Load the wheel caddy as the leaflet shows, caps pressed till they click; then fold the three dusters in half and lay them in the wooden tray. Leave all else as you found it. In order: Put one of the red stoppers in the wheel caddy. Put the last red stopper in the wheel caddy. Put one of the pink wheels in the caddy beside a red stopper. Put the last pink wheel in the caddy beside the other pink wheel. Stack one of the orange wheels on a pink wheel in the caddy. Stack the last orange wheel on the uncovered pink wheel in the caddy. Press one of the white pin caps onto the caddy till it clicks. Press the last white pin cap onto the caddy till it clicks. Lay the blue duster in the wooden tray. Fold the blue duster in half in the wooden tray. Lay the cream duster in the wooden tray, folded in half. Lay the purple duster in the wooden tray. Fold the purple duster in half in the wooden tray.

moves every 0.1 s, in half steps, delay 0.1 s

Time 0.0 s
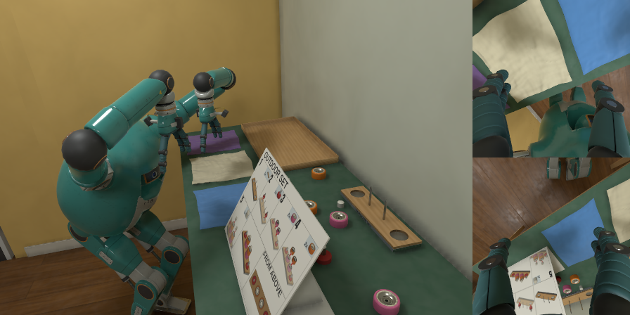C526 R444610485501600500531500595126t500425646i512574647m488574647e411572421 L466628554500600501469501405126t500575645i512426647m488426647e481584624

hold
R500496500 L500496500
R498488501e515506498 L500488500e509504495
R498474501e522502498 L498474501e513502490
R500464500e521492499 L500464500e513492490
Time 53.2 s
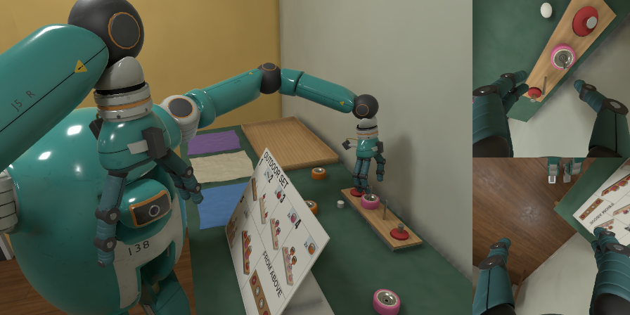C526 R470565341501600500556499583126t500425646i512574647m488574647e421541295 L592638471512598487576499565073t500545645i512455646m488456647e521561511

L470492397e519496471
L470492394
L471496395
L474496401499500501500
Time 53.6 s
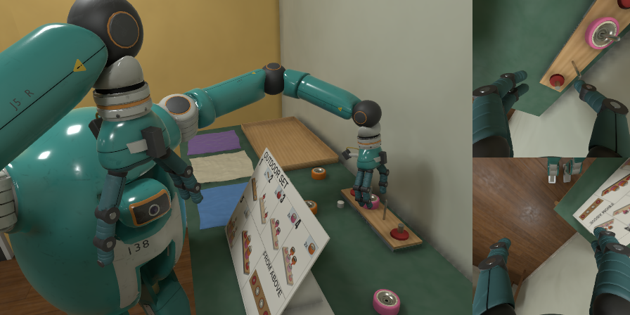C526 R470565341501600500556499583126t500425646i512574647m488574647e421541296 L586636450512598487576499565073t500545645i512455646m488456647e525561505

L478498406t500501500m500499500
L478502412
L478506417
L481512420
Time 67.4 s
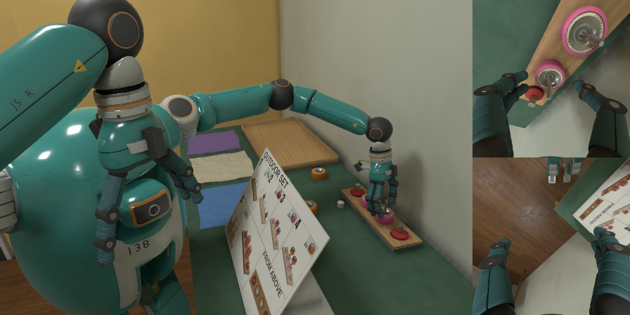C526 R470565341501600500556499583126t500425646i512574647m488574647e421541296 L599649462512598487576499565072t500545646i512456647m488456647e528571501

L483458506
L460476517
L435482527
L414488535
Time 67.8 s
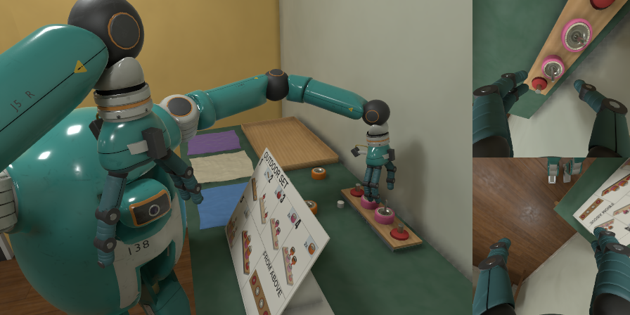C526 R470565341501600500556499583126t500425646i512574647m488574647e421541296 L595639463512598487576499565073t500545646i512456647m488456647e525564506

L404492540t500501500
L407498539
L415504536
L424512533
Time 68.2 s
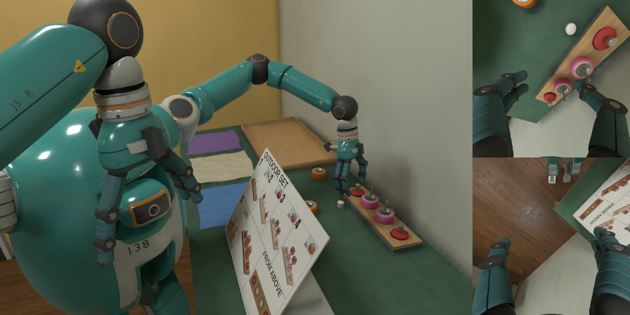C526 R470565341501600500556499583126t500425646i512574647m488574647e421541296 L578637470512598487576499565073t500546646i512456647m488456647e512554520

L428518534i500499500m500499500
L429526536
L431534534
L439536531
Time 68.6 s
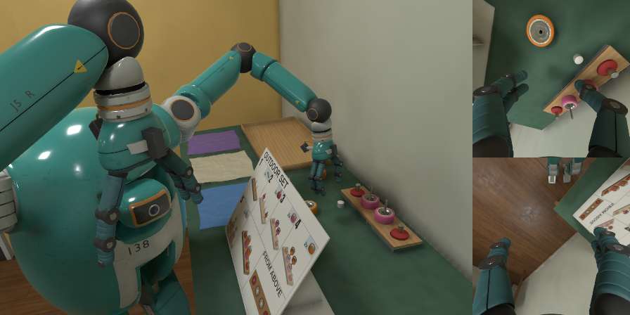C526 R470565341501600500556499583126t500425646i512574647m488574647e421541296 L560640478512598487576499565074t500546646i512455647m488455647e502545525

L452534526t500501500i500499500m500499500e478490509
L465526520
L476518511
L488508508
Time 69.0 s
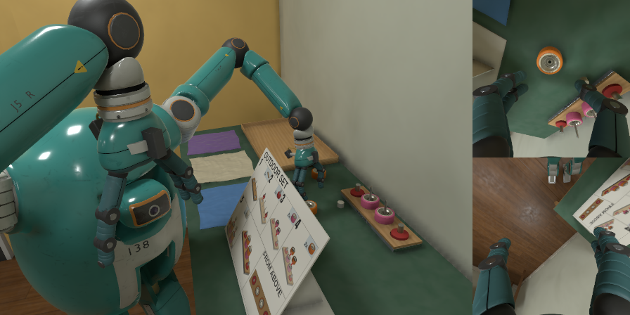C526 R470565341501600500556499583126t500425646i512574647m488574647e421541295 L549647484512598487576499565075t500547646i512455647m488455647e497542527

hold
L500500500
hold
L500502500
L500508500
